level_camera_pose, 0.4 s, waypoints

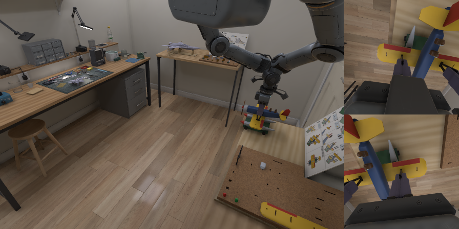R 489 566 895, 0 100 0, -48 0 -88, 4. L 559 566 1017, 1 100 -1, -48 0 -88, 4. Base. Camera 1534, 1 55 84, 100 -1 0
R622642474500600500452500412004 L640642504501600499452500412004 B500500500

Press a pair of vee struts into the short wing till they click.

R623641474500600500452500412000 L640641504501600499452499412000
